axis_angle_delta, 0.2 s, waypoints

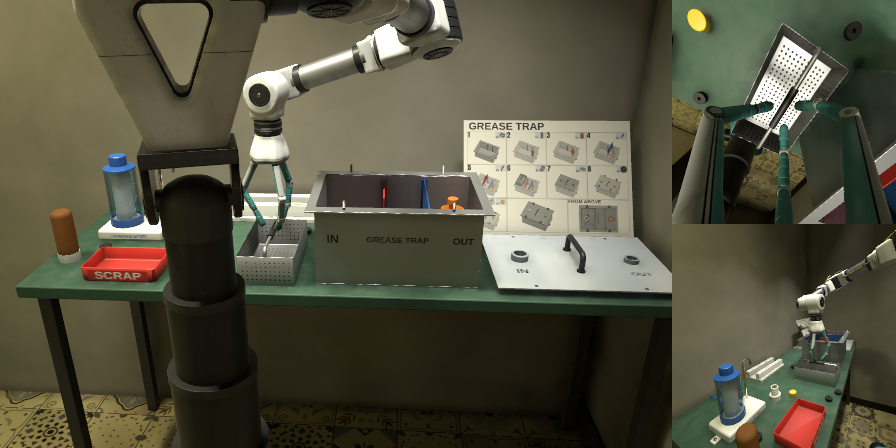R 417 -155 108, 0 0 -100, -29 -96 0, 37, tips 0 -25 200, 22 12 199, -22 12 200. Base. Camera -801 -38 610, 90 -19 -39, -22 -98 -1

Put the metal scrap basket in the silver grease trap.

position: 0.0 0.1 -2.2; rotation: 0.17 -0.90 0.39 0.1; gripper: 3.7; thumb: 0.0 0.0 0.0; index: 0.0 0.0 0.0; middle: 0.0 0.0 0.0
base: 0.0 0.0 0.0
